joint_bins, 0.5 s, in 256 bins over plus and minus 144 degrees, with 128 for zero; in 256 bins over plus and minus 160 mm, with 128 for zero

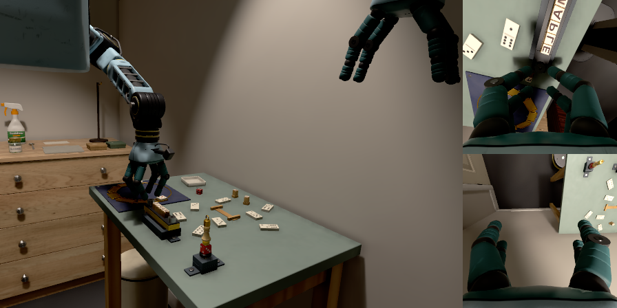R joints 102 70 -89 99 -84 102 120, 462 -359 381, 0 0 -100, 0 100 0, 112, tips 19 -66 131, 19 66 131, -19 66 131, -19 -66 131. L joints 72 48 -117 123 -125 65 -78, 304 158 73, 0 0 -100, -96 -29 0, 22, tips 19 19 131, 19 -19 131, -19 -19 131, -19 19 131. Torso joints 821. Base. Camera 7 -599 343, 58 79 -20, 81 -58 6

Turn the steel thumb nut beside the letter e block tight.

128 128 128 128 128 128 128 255 128 128 128 128 128 128 128 128 128 128 128 128 119 127 137 128 125 134 183 50 128 128 128 128 128 128 128 128 128 128 128 128 128 128 128 128
